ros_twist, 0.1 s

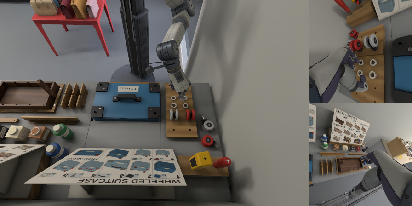R 446 68 466, 0 0 -100, 100 0 0, 96, tips 15 -12 123, 21 106 124, 4 106 125, -13 107 122, -28 104 102. L 228 593 79, -12 -1 -99, -31 -95 5, 24, tips 16 -20 107, 16 -74 108, 6 -44 74, -10 -41 66, -21 -39 59. Base. Camera 618 762 723, -38 -30 -87, -63 78 1

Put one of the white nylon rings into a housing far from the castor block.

right_twist: {linear: {x: 0.000, y: 0.000, z: 0.000}, angular: {x: 0.00, y: 0.00, z: 0.00}}
right_gripper: {position: 0.096}
right_thumb: {thumb_x: 0.000, thumb_y: 0.000, thumb_z: 0.000}
right_index: {index_x: 0.000, index_y: 0.000, index_z: 0.000}
right_middle: {middle_x: 0.000, middle_y: 0.000, middle_z: 0.000}
right_ring: {ring_x: 0.000, ring_y: 0.000, ring_z: 0.000}
right_little: {little_x: 0.000, little_y: 0.000, little_z: 0.000}
left_twist: {linear: {x: -0.021, y: -0.035, z: -0.130}, angular: {x: 0.06, y: -0.39, z: 0.45}}
left_gripper: {position: 0.024}
left_thumb: {thumb_x: 0.000, thumb_y: 0.000, thumb_z: 0.000}
left_index: {index_x: 0.000, index_y: 0.000, index_z: 0.000}
left_middle: {middle_x: 0.000, middle_y: 0.000, middle_z: 0.000}
left_ring: {ring_x: 0.000, ring_y: 0.000, ring_z: 0.000}
left_little: {little_x: 0.000, little_y: 0.000, little_z: 0.000}
cmd_vel: {linear: {x: 0.000, y: 0.000}, angular: {z: 0.00}}
